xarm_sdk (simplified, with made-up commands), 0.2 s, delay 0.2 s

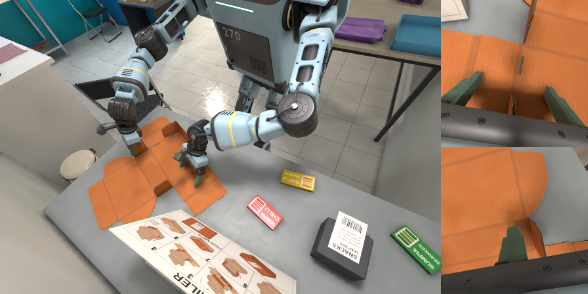R 673 -100 71, 28 -5 -96, -16 -99 1, 0. L 571 128 18, 45 -7 -89, -16 -99 0, 106. Base. Camera 701 539 700, -36 -48 -80, -70 70 -11
right.set_servo_cartesian([673.1, -100.3, 70.9, 179.6, -16.6, -9.0])
right.set_gripper_position(0)
left.set_servo_cartesian([571.1, 127.7, 17.9, 180.0, -27.3, -9.3])
left.set_gripper_position(820)
base.move(0.0, 0.0, 0.0)

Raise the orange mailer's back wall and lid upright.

right.set_servo_cartesian([689.5, -142.0, 68.8, 179.7, -17.7, -9.0])
right.set_gripper_position(2)
left.set_servo_cartesian([573.2, 129.3, 5.0, 180.5, -27.5, -9.5])
left.set_gripper_position(823)
base.move(-0.1, 0.0, 0.0)
